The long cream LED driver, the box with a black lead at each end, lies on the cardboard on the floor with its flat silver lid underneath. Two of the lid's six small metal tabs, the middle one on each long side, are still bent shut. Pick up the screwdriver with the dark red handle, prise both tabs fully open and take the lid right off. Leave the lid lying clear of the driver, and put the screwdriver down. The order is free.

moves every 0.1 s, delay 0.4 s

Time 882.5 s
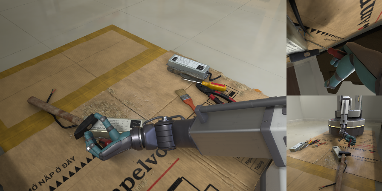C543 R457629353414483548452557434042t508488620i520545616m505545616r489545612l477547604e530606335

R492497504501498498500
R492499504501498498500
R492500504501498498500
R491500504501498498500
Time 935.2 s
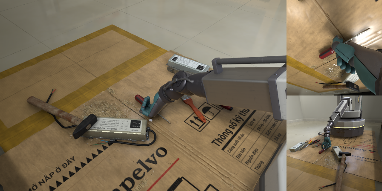C543 R492646407416522549511596476000t560590559i519531573m505529574r492526568l479528564e544596370

Rt504493506
Rt499499506
hold
Rt500500501
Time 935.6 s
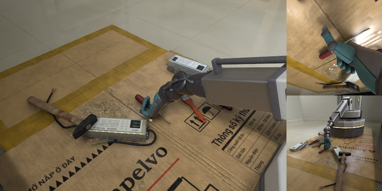C543 R492647407416522549511596476000t604565553i519531573m505529574r492526568l479528564e544596370

Rt500500499
hold
Rt501499500
hold
hold
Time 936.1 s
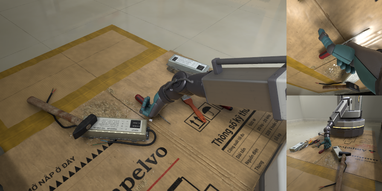C543 R492647407416522549511596476000t604563559i519531573m505529574r492526568l479528564e544596369

hold
R500491500
R500481500
R500474500499501500500
R500473500498502500500t499501499
R501479500494506499500
R501487501490510498500
R501494500487512497500
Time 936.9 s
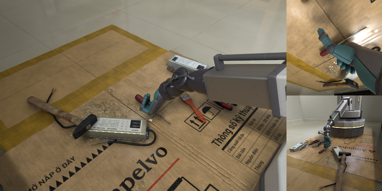C543 R492640407416522550511596475000t604563559i519531573m505529574r492526568l479528564e544590369

R501497500486513497500
R501498500486513497500
R500498501487513497500
R500499501487513497500
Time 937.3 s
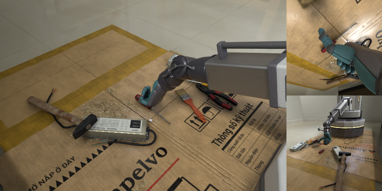C543 R493634407423531556510592462000t603564558i519531573m505529574r492526568l479528564e542582370

R501499501487513498500
R501498501486513498500
R501498501486513497500
R501499501486512497500
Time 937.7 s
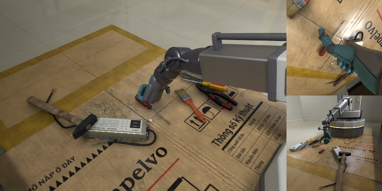C543 R494634407436546562504582444000t603564558i519531573m505529574r492526568l479528564e537578373

R501499502487512497500
R500499502487513497500
R500499502486513497500
R501499502486513497500
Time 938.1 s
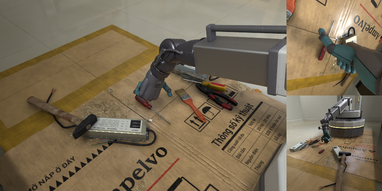C543 R494634407450560562495570428000t603564558i519531573m505529574r492526568l479528564e534575378

R501498502487513498500t500499501
R501498502487513498500
R501499502486512497500
R501500503486512497500
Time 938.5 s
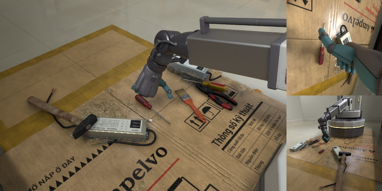C543 R495634408464574557483555418000t603564558i519531573m505529574r492526568l479528564e531573384

R501499503487513497500t501501499
R501499503487513497500
R501499503486513497500t500500501
R501499503486513498500
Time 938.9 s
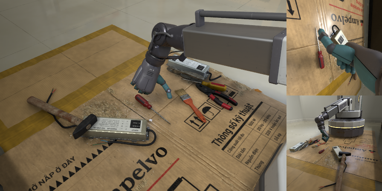C543 R496633408476585547469539413000t603563559i519531573m505529574r492526568l479528564e529572391

R501499503487513498500t500500501
R502499502487512497500t500500499
R502500503486512497500t500500499
R502500503487513497500
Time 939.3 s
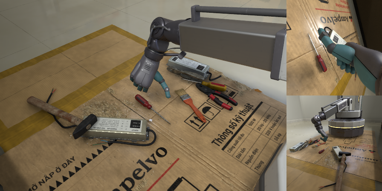C543 R497633409487593533454524415000t604564559i519531573m505529574r492526568l479528564e528572399

R501500503487513498500
R501500502489510498500
R501500503492507498500
R501500501495505499500
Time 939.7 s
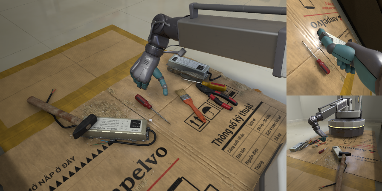C543 R498633409496599516439511421000t604564559i519531573m505529574r492526568l479528564e529574406

R501500501496504500500
R501500501497503500500
R500500501497502499500
hold
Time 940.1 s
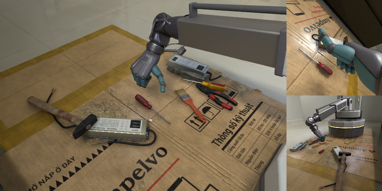C543 R499633410499600504430503428000t604564558i519531573m505529574r492526568l479528564e530575411

R500500500499501500500
hold
hold
Rt501492507i501503516m500503514r499504517l499502514
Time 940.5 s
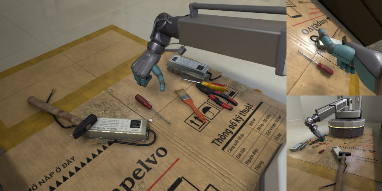C543 R499633410500600500428500430000t604564558i519531573m505529574r492526568l479528564e530576412

Rt495471529i502519539m500515532r497514533l497516534
Rt478454547i502535545m500530539r496530541l495531540
Rt447445552i501546533m499545533r497545534l499540528
Rt430458538i500541514m499542519r498547520l500542510
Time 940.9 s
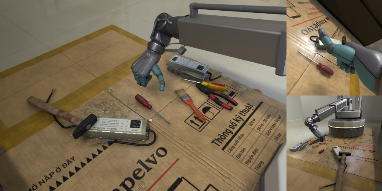C543 R499633410500600500428500431000t604562560i519531576m505529577r492526571l479528567e531576412

Rt436472517i500529502m499539509r499535510l499537498
Rt461486503i500522497r500533503l499528494
Rt482492499i500516497m500521501r500523501l499522492
Rt492495499i500513497m500513500r500516499
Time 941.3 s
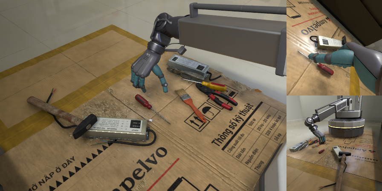C543 R499633410500600500428500431055t559504619i521576623m505572620r488569617l473567607e531576412

Rt495498500
R500502500t496502499i500497501m500498499r500500499l500497502
R500511501t498506500i500491503m500492500r500495500l500493504
R500520501500501500500t499509500i500489503m500489500r500491500l500491504
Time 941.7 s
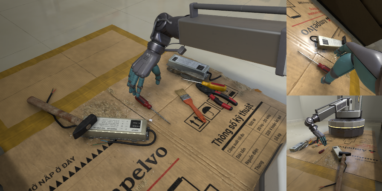C543 R499633410500600500428500431093t519490623i521600620m504601624r487603620l472599600e531576412

R500525502500502500500t500510500i500490502m500489500r500490500l500492504
R500526502500502500500t500511499i500490501m500489499r500490499l501491503
R501524502t500511500i500495501m500490500r500490499
R501521501500501500500t500511500i500496500m500496500r500490500l500498501
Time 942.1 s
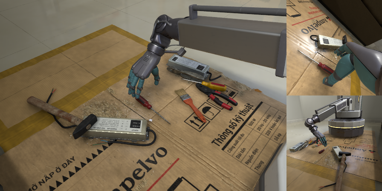C543 R499637410500600500427500431085t515495622i521594622m504596623r488599620l472594602e530580413

R500516501t500504500m500501500r500496500l500499501
R500514500t500503500i500494500m500499500r500496500l500499501
R500512500t500496500i500499500m500498500r500499500l500501500
R500510500t499500500i500499500m500497500r500498500l500499500
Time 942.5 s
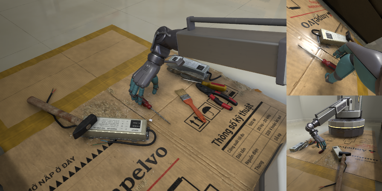C543 R499647411500600500426500433062t515508622i521586623m504584623r488587619l473586605e531588413

R500506500t500501500i500499500m500499500
R500502500t500511499i500494500m500498500
Rt500501500i500501500m500499500l500502500
Rt500501500i500502500l500498501
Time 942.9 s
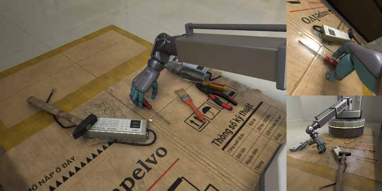C543 R499652411500600500426500433060t515509622i521583623m504583623r488583619l472586605e531593414

Ri500498500m500498500r500498500l500503499
Rt500503500m500495500r500495500l500499500
Rt500504500m500495500r500495500l500497501
Rt500504500i500496500m500495500r500495500l500497501
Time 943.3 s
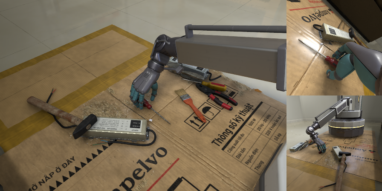C543 R499653411500600500426500433054t515513622i521581623m504582623r488583619l472586605e531594413

Ri500495500m500495500r500495500
Rt500502500i500494500m500495500r500495500l500497501
Ri500494500m500495500r500495500l500496501
Rt500502500i500494500m500495500r500495500l500495501
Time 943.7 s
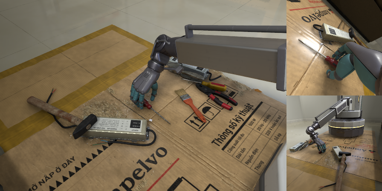C543 R499653411500600500426500433046t515516622i521577623m504577623r488578619l472583606e531594413

Rt500504500i500494500m500495500r500495500l500495501
Rt500505500i500494500m500495500r500495500l501495501
Rt500505500i500494500m500495500r500495500l501495501
Rt499505500i500493499m500495500r500495500l500495500
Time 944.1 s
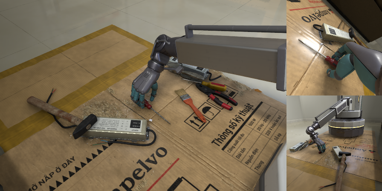C543 R499653411500600500426500433037t515518622i521570623m504571623r488572619l472579607e531594413

Rt499505500i500494499m500495500r500495500l500496500
Rt500505500i500495499m500495500r500495500l500496500
Rt500501500i501500500m500495500r500495500l500494500
Ri500501500m500494500r500495500l500494500
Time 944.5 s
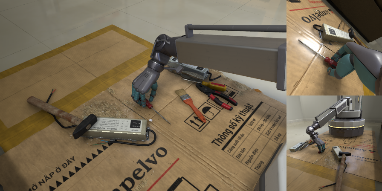C543 R499652411500600500426500433025t515524622i521563623m504565623r488565619l473573608e531594413

Rt501508498i500496499m500499499r500494500l500492500
Rt501519494i499491498m500497498l500491500
Rt502526490i499487496m500496497
Rt502525491i499486496m500494497r500496498
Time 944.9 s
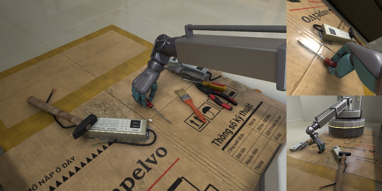C543 R499653411500600500426500433021t515525623i521561622m504560624r488559619l472566608e531594414

Rt501524491i499485495m500493497r501494498l500497500
hold
Rr501496499
hold
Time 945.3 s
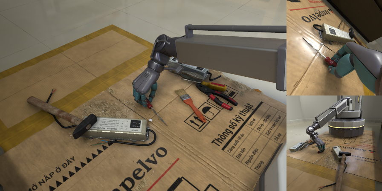C543 R499653411500600500426500433017t516529621i521561622m504560623r487557620l472558608e531594414

hold
hold
hold
R500502500t499524491r500496498
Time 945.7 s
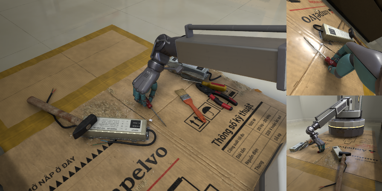C543 R499653411500600500426500433016t516528622i520560622m503559623r488556620l472556607e531594413

hold
hold
hold
hold
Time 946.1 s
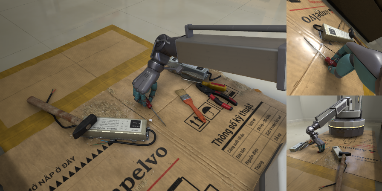C543 R499653411500600500426500433016t516528622i520560622m503559623r488556620l472556607e531594413

hold
hold
hold
hold
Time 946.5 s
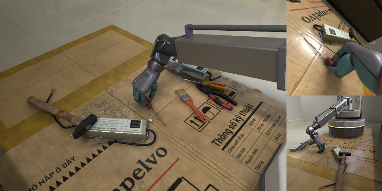C543 R499653411500600500426500433016t516528622i520560622m503559623r487556619l472556607e531594414

R500495500t498523491m501494498
R500488500
R500483500
R500481500
R500483500
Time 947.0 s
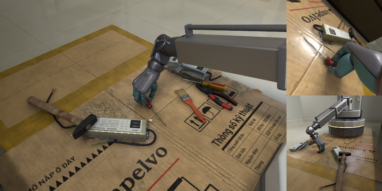C543 R499653411500600500426500433017t516528622i520560622m503559623r487556619l472556607e531594414

R500486500
R500491500
hold
hold
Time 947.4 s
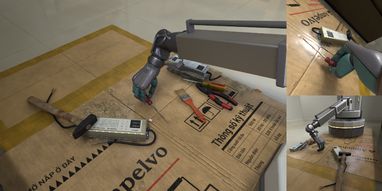C543 R499646411500600500426500433017t515528622i520560622m504560623r487557620l472556607e531587413

hold
hold
hold
hold
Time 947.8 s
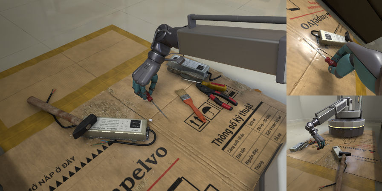C543 R499643411500600500426500433017t515528622i520560622m504560623r487557620l472556607e531585413

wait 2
R500498500503499501500
R500496500505497502500
R500493499509494502500t497523491
R500491498511492503500
R499490498513491504500
R499490499513491504500
R500490499513491503500
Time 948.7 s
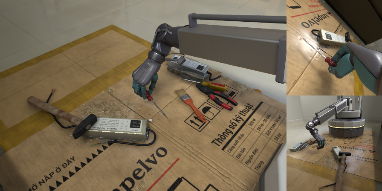C543 R499642411498600507429503430017t515528622i520560622m504560623r487557620l472556607e531583411

R500490499513490503500
R500490499513490503500
R499491499513490503500
R499492500513490503500
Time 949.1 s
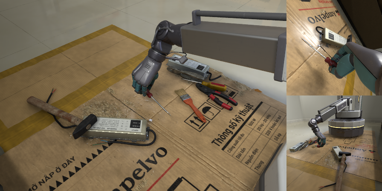C543 R499637411491596525438514423017t514528622i520560622m504560623r487557620l472556607e532577403

R499492500512490503500
R500492500512490503500
R500492500512490503500
R499493500513489503500
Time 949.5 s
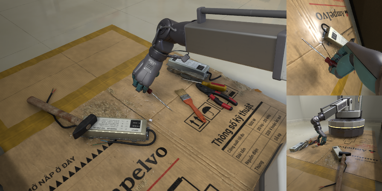C543 R498633411482590541449527418017t514528622i520560622m504560623r487557620l472556607e533573397

R499494500512489503500
R499494501512489502500
R499495501512489502500
R499496501512489502500
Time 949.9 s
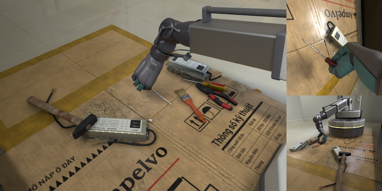C543 R497630412471580552460539417017t514528622i520560622m504560623r487557620l472556607e535570391

R499497502512489502500
R498499502512489502500
R498500502512489501500
R499501502511488501500
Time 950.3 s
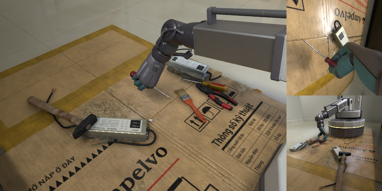C543 R496627413460570560472553420017t514528622i520560622m504560623r487557620l472556607e536569387

R499502503511488501500
R498503504511489502500
R497503505512489502500
R496504505512489503500t499523492r501494498
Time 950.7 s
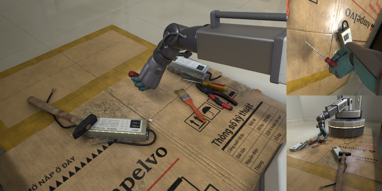C543 R495627414449558563483565426017t514528622i520560622m504560623r487557620l472556607e538570384

R496505505512488503500
R496505505512489503500
R495505506512489502500
R494506507511489503500
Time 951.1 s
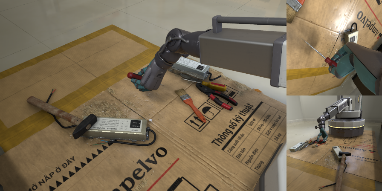C543 R494628416437546563493577436017t514528622i520560622m504560623r487557620l472556607e540574382

R494507508511489503500
R494507508511488503500
R493505509511487503500
R492505510509487504500
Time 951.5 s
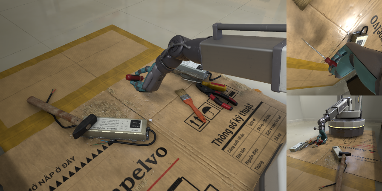C543 R491629418425533558499586450017t514528622i520559622m504560623r487557620l472556607e541579383

R491505511506487506500
R489505511503487508500
R488504510501487510500
R490504509500489512500
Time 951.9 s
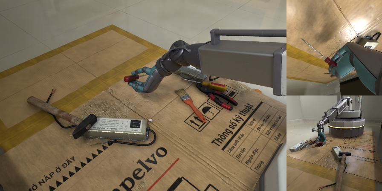C543 R488631421415521548503593463017t514528622i520559622m504560623r487557620l472556607e542584387

R491504508499490514500
R492505508499491515500
R493506508499492515500
R494506506499493515500
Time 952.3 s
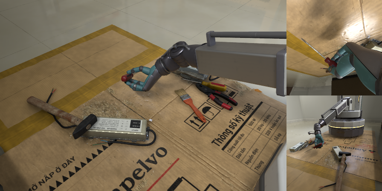C543 R483633425406508532496594466017t514528622i520559622m504560623r487557620l472556607e543591397

R495507506499494515500
R495507505499495516500
R496507504498496515500
R498505503497498512500
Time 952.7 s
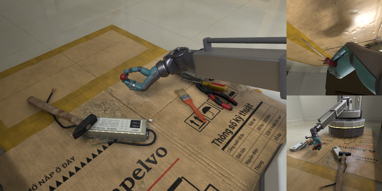C543 R480634428403487521480591463017t514528622i520559622m504560623r487557620l472556607e545603405

R499504502498499508500
R500503501499499504500t500523491i500486496m500494497r501493497
hold
hold
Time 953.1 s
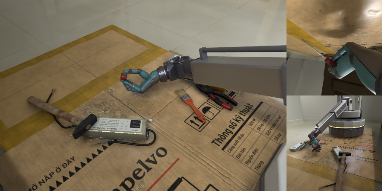C543 R478636429407468516464584459017t514528622i520559622m504560623r487557620l472556607e546615411

hold
Ri500488496m501496498r501495498
hold
R499499499
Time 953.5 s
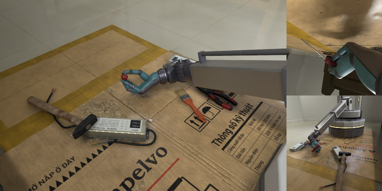C543 R478637430408465516462582458017t514527622i521558622m504559622r487556619l472556607e546617412

hold
hold
hold
hold
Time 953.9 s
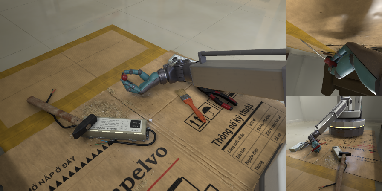C543 R478637430408465516462582458017t514527622i522558622m504559622r487557619l472556607e546617411

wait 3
R500499500
R500500500
R500502500
R500504500
Rt501524491i499489496
hold
hold
Rt498489500i499500500m500502500r500504500l501504500
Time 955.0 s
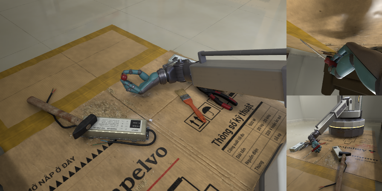C543 R478637429408465516462582458017t514527622i522558622m504559622r487557619l472556607e546617411

Rm500503500
Rt499488500m500504500r500504500l501504500
Rt500494500m500501500l501504500
Rt500498500m500499500r500499500l501504500
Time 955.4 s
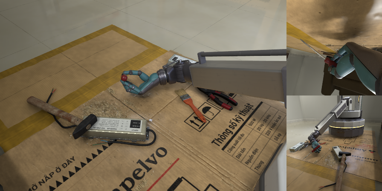C543 R478637429408465516462582458017t514527622i521558622m504559622r487557619l472556607e546618411

Rt500501500r500499500l501504500
Rt500502500l500504500
Rl500504500
Rm500499501l499503500
